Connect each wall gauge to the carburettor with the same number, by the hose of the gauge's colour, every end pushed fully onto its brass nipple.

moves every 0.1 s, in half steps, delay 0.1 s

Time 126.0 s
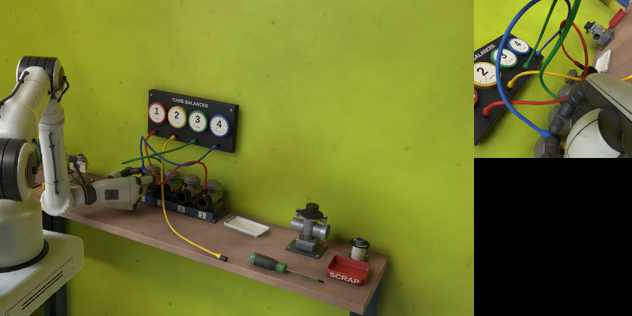C519 R436656661538494592593499462000t525552655i526577657m510564589r485561580l469559573e385569577

R502510496
R502512496
R501512495
R500510496
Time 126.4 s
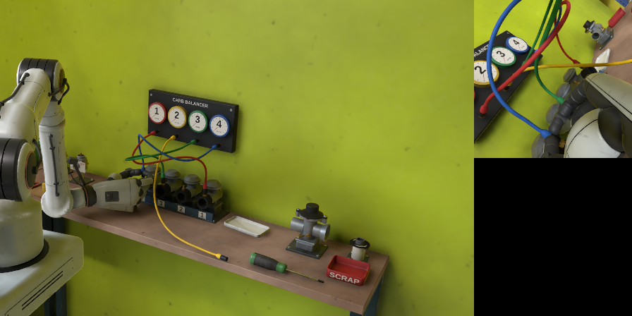C519 R436658661537494593593499462000t525552655i526577657m510564589r485561580l469559573e385571577

R501510495
R501512495
R501516495
R501518495
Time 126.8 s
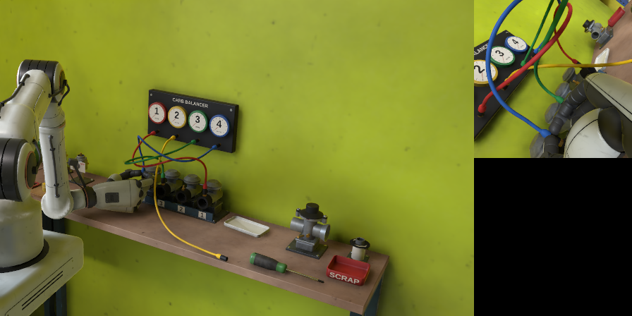C519 R436658661537494593593499463000t526552655i526577657m510564589r485561580l469559573e385572577

R501522495
R501498497
hold
hold
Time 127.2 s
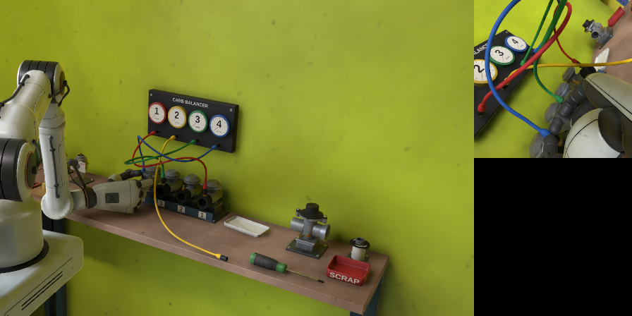C519 R436658661537495593593499462000t526552655i526577657m510564589r485561580l469559573e385571577

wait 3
R500498496
R501496495
hold
hold
